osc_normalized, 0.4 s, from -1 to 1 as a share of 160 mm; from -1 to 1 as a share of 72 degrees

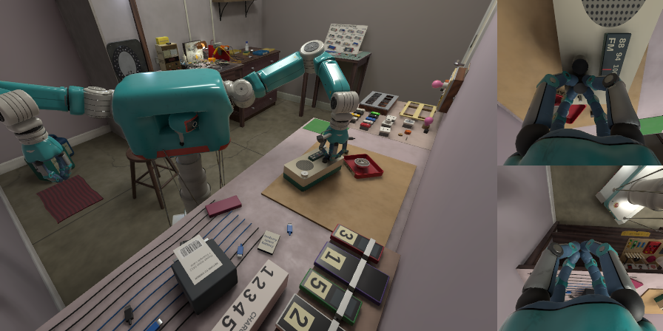R 369 -318 178, 0 0 -100, 3 100 0, 5, tips 0 -9 124, 9 0 124, 0 9 123, -9 0 123. L 327 570 88, 0 0 -100, -36 -93 1, 12, tips 0 13 121, 13 0 120, 0 -12 121, -13 0 121. Base. Camera 984 138 598, -79 13 -60, 18 98 -2

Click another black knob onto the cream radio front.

[0.000, 0.000, 0.000, 0.000, 0.000, 0.000, 0.94, 0.000, 0.000, 0.000, 0.000, 0.000, 0.000, 0.000, 0.000, 0.000, 0.000, 0.000, 0.000, -0.002, -0.001, -0.053, 0.000, 0.000, 0.000, 1.00, 0.000, 0.004, 0.008, 0.000, 0.000, 0.000, 0.000, 0.000, 0.000, 0.000, 0.000, 0.000, 0.000, 0.000, 0.000]
